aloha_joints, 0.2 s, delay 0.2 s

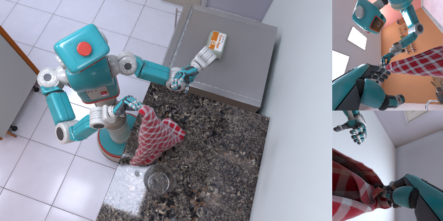R joints 80 -3 -42 96 -112 18 119, 318 160 1370, 64 74 21, -69 43 58, 0, tips 10 32 82, 15 33 83, 2 29 84, -8 28 81, -18 30 72. L joints 45 54 48 95 122 -101 -67, 248 307 1280, 85 -43 -31, 22 82 -53, 41, tips 10 -6 82, 14 -56 82, 2 -56 83, -8 -57 80, -18 -58 72. Torso joints 431. Camera 614 129 2122, -34 12 -93, 27 96 3
[0.782, 0.946, 0.831, 1.656, 2.121, -1.769, -1.178, 0.64, 0.010, -0.006, 0.082, 0.014, -0.056, 0.082, 0.002, -0.056, 0.083, -0.008, -0.057, 0.080, -0.018, -0.058, 0.072, 1.393, -0.051, -0.729, 1.673, -1.950, 0.306, 2.084, 0.00, 0.010, 0.032, 0.082, 0.015, 0.033, 0.083, 0.002, 0.029, 0.084, -0.008, 0.028, 0.081, -0.018, 0.030, 0.072, 0.431]

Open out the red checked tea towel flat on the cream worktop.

[0.662, 0.972, 0.978, 1.649, 2.183, -1.797, -1.178, 0.64, 0.010, -0.006, 0.082, 0.014, -0.056, 0.082, 0.002, -0.056, 0.083, -0.009, -0.056, 0.080, -0.018, -0.058, 0.072, 1.396, -0.053, -0.728, 1.672, -1.952, 0.307, 2.086, 0.00, 0.017, 0.067, 0.053, 0.009, 0.009, 0.067, 0.004, 0.017, 0.075, -0.008, 0.029, 0.081, -0.018, 0.031, 0.072, 0.430]
